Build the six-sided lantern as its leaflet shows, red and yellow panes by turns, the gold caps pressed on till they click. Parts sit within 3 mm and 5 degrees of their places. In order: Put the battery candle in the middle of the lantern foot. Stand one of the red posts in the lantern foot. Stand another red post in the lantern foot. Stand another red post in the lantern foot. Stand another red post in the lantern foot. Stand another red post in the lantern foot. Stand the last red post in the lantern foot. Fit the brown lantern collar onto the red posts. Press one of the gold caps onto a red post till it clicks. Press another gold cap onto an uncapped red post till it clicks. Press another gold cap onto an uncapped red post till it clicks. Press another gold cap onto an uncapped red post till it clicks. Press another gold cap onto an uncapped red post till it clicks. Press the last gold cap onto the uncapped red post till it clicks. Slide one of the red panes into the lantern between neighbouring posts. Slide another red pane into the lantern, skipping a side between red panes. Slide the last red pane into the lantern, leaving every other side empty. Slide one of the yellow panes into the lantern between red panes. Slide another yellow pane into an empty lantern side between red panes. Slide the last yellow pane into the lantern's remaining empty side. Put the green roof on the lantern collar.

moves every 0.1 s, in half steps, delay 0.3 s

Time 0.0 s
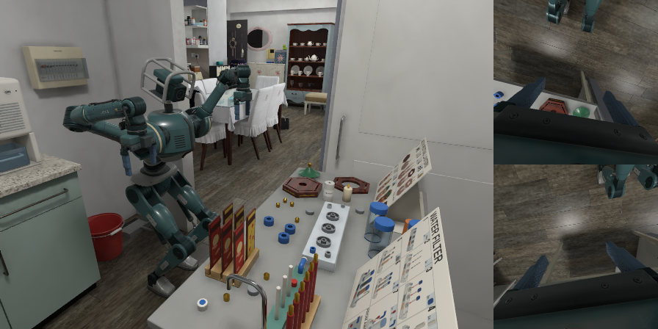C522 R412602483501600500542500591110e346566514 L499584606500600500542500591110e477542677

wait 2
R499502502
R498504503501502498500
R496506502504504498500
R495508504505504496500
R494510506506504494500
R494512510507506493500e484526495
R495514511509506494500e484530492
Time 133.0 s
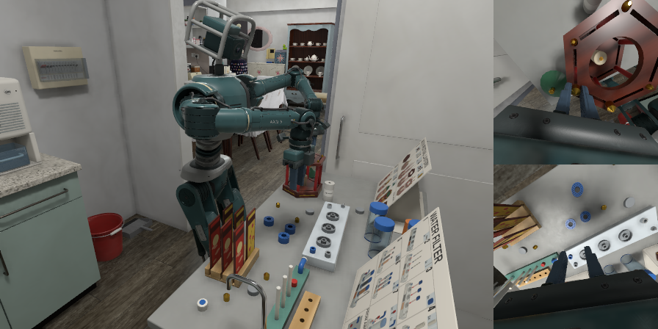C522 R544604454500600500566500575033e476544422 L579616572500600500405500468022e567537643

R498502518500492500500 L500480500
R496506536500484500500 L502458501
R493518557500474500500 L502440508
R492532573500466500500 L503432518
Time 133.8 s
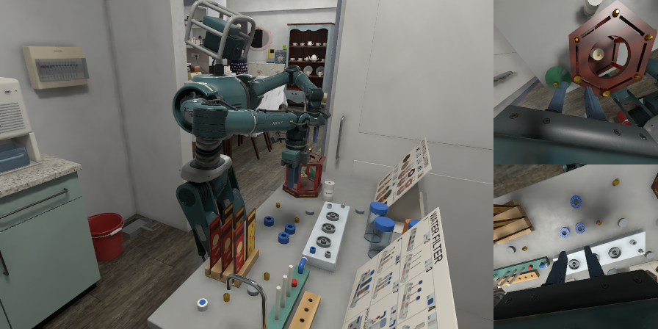C522 R543609467500600500549500587033e481545423 L580603575500600500405500468033e564534646

R491548582500460500500e560518528 L513456577502502501500e454520551
R488550582502460501500e561524531 L511466569e460522541
R492552580503460499500 L510484551
R491554577501462498500 L507500533
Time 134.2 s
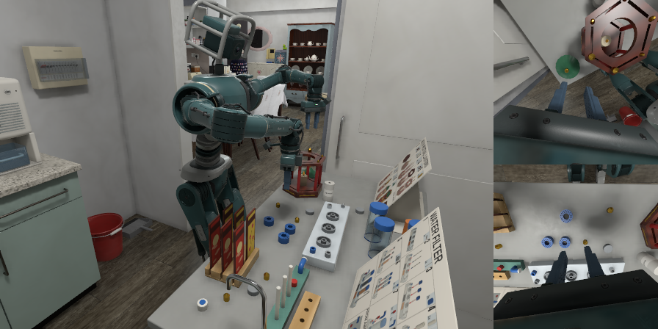C522 R541619484500600499523501597033e492548427 L583591590500600499405500469033e555535658

R491558575500462500500 L504504517
R492560573500460500500
R494566562500462500500
R494568551501464498500e538540545 L500500500
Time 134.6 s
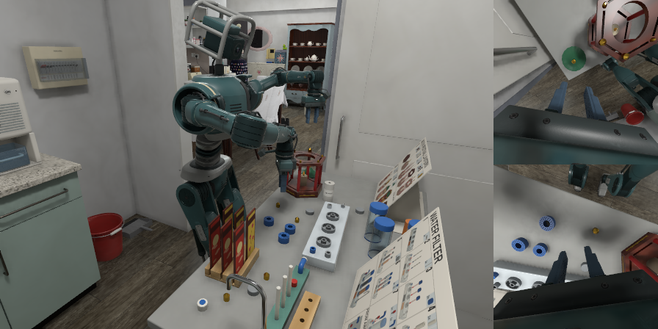C522 R540630501501600500494500600033e505554435 L584588599500600500405500470033e548539665

R496560528500476500500e522530528
R500544512e511520516
R501528503502496501500e501516506
R500516500
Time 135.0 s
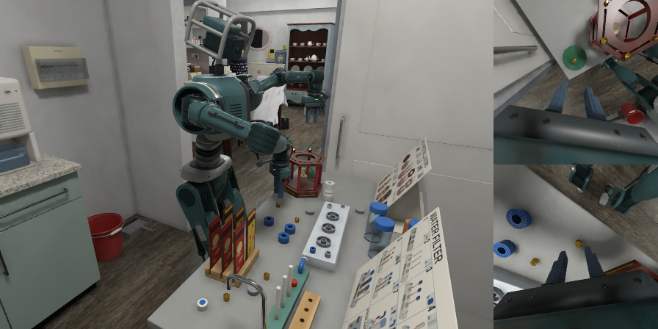C522 R538644512501600499468501595033e516563445 L584588599500600500405500470033e548540665

L500502500
hold
hold
hold
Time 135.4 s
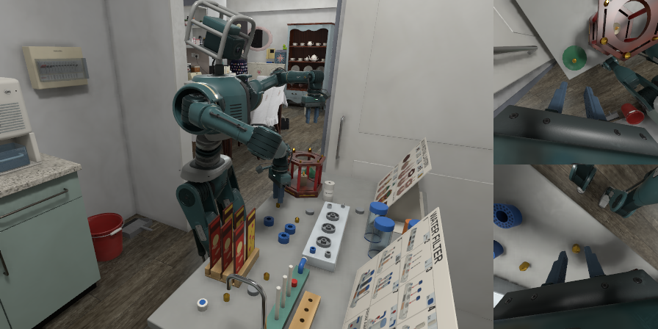C522 R538649513500600500465500594033e517566447 L584588599500600500405500470033e548540665

R500500500
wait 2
R502518501
R503536502499500497500
R503538502
R500526500
